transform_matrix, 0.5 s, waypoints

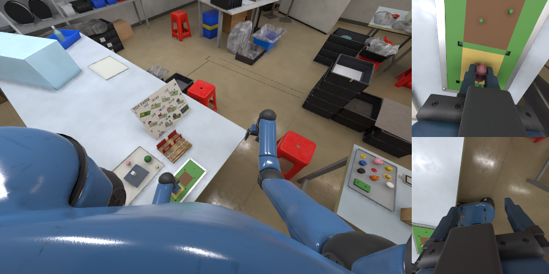R 605 -185 197, 0 0 -100, 0 -100 0, 94. L 229 246 33, 0 0 -100, -43 -90 0, 22. Base. Camera 97 15 951, 51 12 -85, 23 -97 0
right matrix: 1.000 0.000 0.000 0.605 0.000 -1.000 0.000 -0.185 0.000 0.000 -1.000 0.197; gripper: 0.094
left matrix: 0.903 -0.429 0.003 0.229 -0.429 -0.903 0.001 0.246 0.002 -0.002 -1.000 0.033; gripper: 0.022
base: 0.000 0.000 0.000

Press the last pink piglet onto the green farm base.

right matrix: 1.000 0.000 0.000 0.606 0.000 -1.000 0.000 -0.185 0.000 0.000 -1.000 0.198
left matrix: 0.903 -0.429 0.002 0.230 -0.429 -0.903 0.003 0.247 0.000 -0.004 -1.000 0.033; gripper: 0.033
